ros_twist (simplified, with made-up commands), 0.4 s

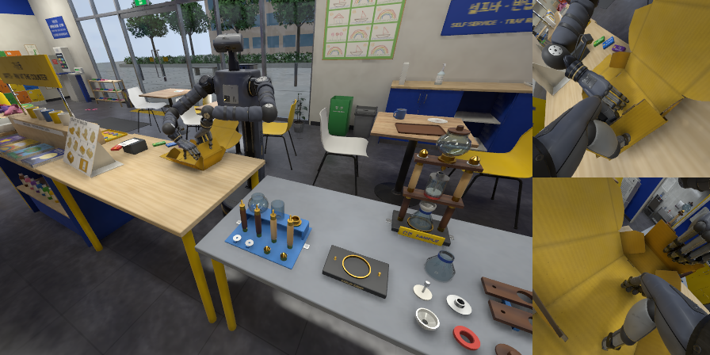R 469 -87 796, 0 3 -100, -23 97 3, 96, tips 15 -9 123, 21 102 125, 4 102 126, -13 103 121, -28 101 104. L 470 67 898, 2 19 -98, 9 98 19, 0, tips 16 -33 123, 21 -45 124, 4 -45 124, -12 -47 122, -28 -49 109. Base. Camera 1359 948 1394, -75 -42 -51, -47 88 -4

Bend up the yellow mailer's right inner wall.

right_twist: {linear: {x: 0.000, y: 0.000, z: 0.000}, angular: {x: 0.00, y: 0.00, z: 0.00}}
right_gripper: {position: 0.081}
right_thumb: {thumb_x: 0.000, thumb_y: 0.000, thumb_z: 0.000}
right_index: {index_x: 0.000, index_y: 0.000, index_z: 0.000}
right_middle: {middle_x: 0.000, middle_y: 0.000, middle_z: 0.000}
right_ring: {ring_x: 0.000, ring_y: 0.000, ring_z: 0.000}
right_little: {little_x: 0.000, little_y: 0.000, little_z: 0.000}
left_twist: {linear: {x: 0.003, y: 0.087, z: -0.022}, angular: {x: -0.25, y: 0.04, z: 0.01}}
left_gripper: {position: 0.000}
left_thumb: {thumb_x: 0.000, thumb_y: 0.000, thumb_z: 0.000}
left_index: {index_x: 0.000, index_y: 0.000, index_z: 0.000}
left_middle: {middle_x: 0.001, middle_y: 0.002, middle_z: -0.002}
left_ring: {ring_x: 0.000, ring_y: 0.000, ring_z: 0.000}
left_little: {little_x: 0.000, little_y: 0.000, little_z: 0.000}
cmd_vel: {linear: {x: 0.000, y: 0.000}, angular: {z: 0.000}}
